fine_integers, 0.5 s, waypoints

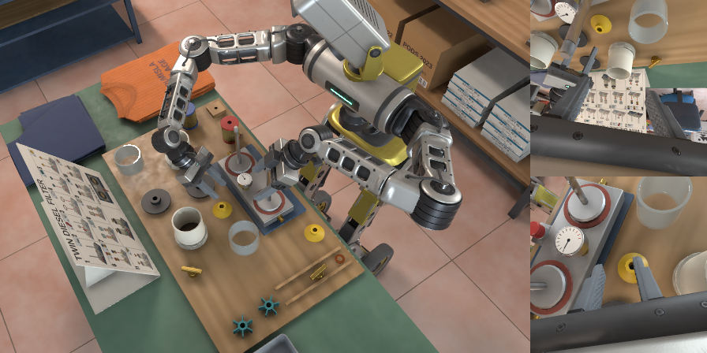R 457 -125 95, -27 57 -77, 91 42 -1, 37. L 421 17 244, 50 -41 -77, 63 78 0, 74. Base. Camera 849 550 1262, -37 -43 -82, -74 67 -2
45738,-12466,9452,-13551,-21230,-4772,3743,42134,1684,24428,8224,23249,-3041,7431,0,0,0

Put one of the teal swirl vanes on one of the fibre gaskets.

46780,-10653,7273,-13980,-20571,-5363,3743,52580,15233,14254,2023,24387,-724,6618,-2,0,2
